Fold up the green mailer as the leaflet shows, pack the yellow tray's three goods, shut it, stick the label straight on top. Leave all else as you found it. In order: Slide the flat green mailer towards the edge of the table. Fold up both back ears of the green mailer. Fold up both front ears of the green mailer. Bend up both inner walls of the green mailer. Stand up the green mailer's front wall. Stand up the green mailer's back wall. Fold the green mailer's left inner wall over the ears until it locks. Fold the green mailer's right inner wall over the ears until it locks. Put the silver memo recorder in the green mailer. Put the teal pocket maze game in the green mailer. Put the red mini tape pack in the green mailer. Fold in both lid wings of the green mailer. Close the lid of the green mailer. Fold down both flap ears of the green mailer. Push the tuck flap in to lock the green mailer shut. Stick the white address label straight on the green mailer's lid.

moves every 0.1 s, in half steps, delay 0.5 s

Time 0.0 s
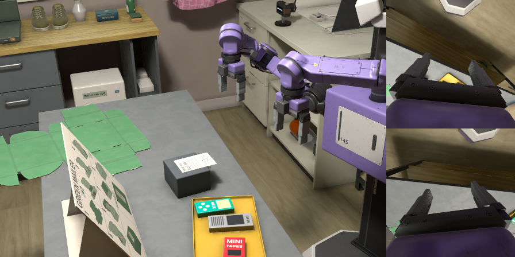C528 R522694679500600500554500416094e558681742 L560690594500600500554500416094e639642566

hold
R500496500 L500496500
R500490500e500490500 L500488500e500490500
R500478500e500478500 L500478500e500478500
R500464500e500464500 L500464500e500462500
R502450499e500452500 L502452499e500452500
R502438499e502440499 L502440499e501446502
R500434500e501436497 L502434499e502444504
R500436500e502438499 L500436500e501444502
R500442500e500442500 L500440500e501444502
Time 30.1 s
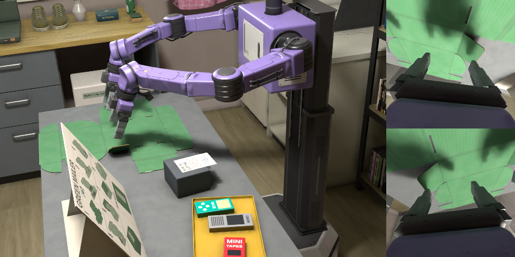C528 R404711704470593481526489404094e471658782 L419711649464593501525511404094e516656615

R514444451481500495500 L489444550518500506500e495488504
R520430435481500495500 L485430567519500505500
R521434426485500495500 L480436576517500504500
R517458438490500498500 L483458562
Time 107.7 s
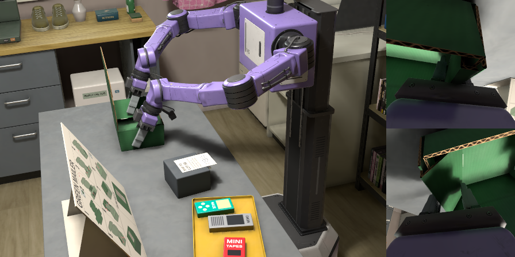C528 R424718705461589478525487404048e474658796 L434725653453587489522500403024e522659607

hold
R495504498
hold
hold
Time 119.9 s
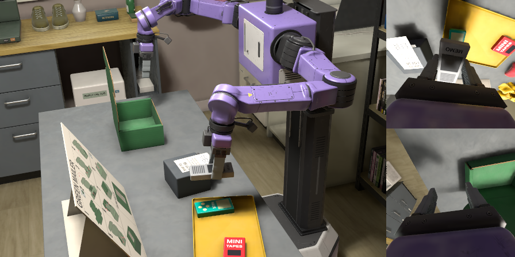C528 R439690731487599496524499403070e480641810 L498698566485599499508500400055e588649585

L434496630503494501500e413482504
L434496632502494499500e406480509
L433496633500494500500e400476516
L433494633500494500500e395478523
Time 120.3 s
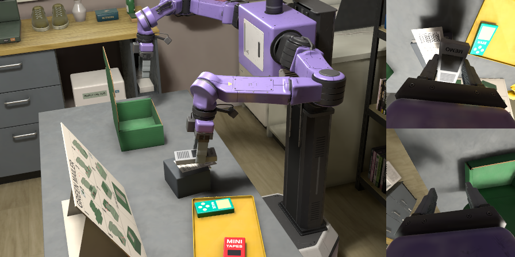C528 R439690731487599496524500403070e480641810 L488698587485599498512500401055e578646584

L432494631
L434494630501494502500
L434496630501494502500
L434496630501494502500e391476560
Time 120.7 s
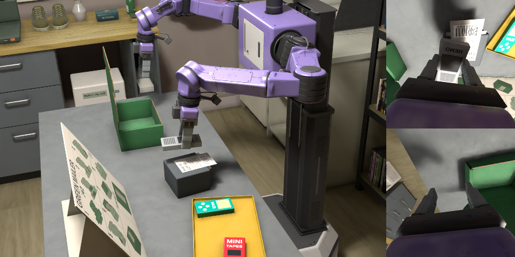C528 R439690731487599496524500403070e480641810 L478697605485599498514500401055e567644584

L434496632501494502500e392482568
L433494633e394484578
L433494633501494502500e398484587
L432494631e402488596
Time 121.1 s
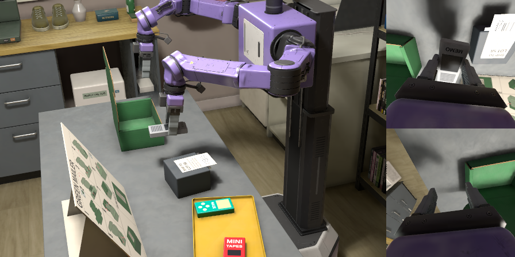C528 R439690731487599496524499403070e480641810 L467696626486599497518500402055e550640589

L434494630500494500500e410494601
L438496624501494502500
L454496591
hold
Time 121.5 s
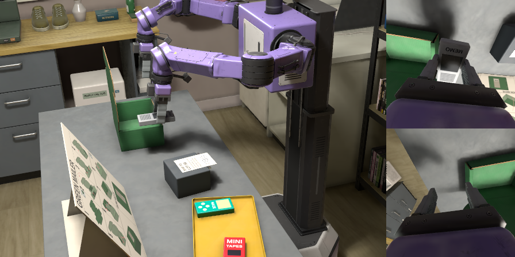C528 R439690731487599496524500403070e480641810 L457696646486599497521500402055e532636599

hold
hold
L499498498
hold
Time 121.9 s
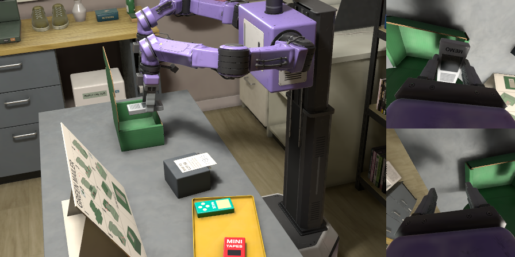C528 R439690731487599496524500403070e480641810 L446695667486599496524499403055e517635615

L490518498500502500500
L477550492
L472586490500504500500e483552511
L476610490e483562511
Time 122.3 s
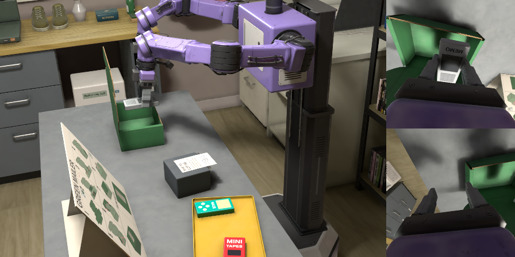C528 R439690731487599496524499403070e480641810 L443695674485599496525500403055e514634620

L487620495e488566507
L495620498e491560508
L500604500e491552508
L500582500e493544509
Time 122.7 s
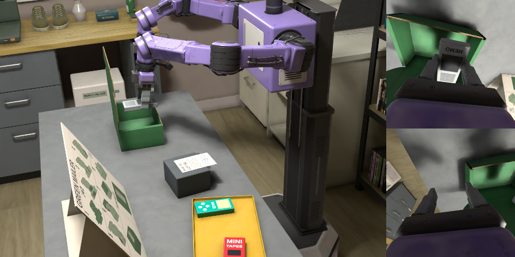C528 R439690731487599496524499403070e480641810 L442697673485599496525500403055e513636621

L503554501
hold
L500510500
hold
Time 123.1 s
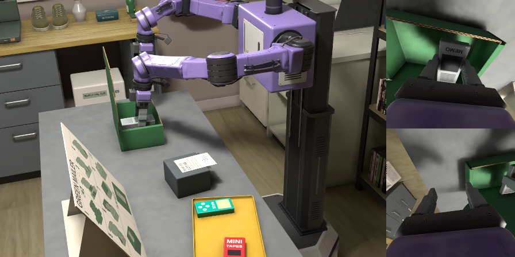C528 R439690731487599496524499403070e480641810 L438718672486599497523500403055e511648623

hold
hold
hold
L500498500500500500515
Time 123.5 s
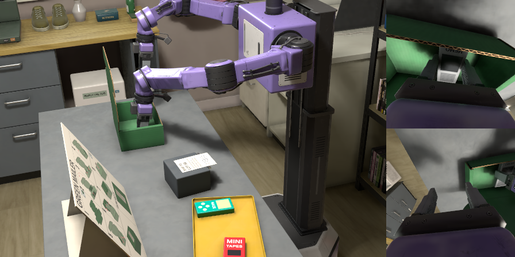C528 R439690731487599496524499403070e480642810 L438726672485599497523500403055e510651623

hold
hold
hold
L500494500
L502458499
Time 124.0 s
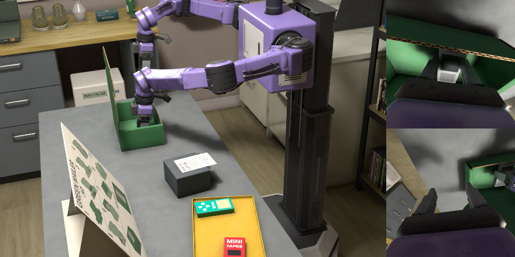C528 R439690731487599496524499403070e480642810 L438727672485599497523500403055e510651623

L502418499
L500384500e507444491
L502372499e509438492
L509374485e516440482
L519386464e527446467
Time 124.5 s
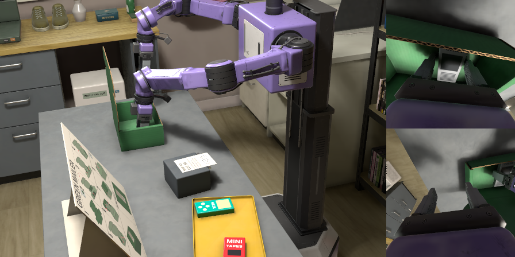C528 R439690731487599496524499403070e480642810 L438726672485599497523500403070e510651623

L536420432e546464439
L552454402499502498500e561480420
L561482383e578494406
L566494374e588504404
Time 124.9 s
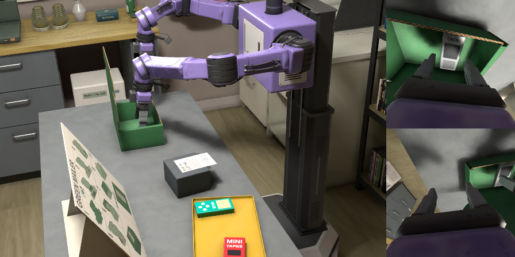C528 R439690731487599496524499403070e480641810 L438712672485599497523500403070e511643622

L567500372501502497500e592508411
L569500371e597512417
L569502371499504498500e602518424
L569500371
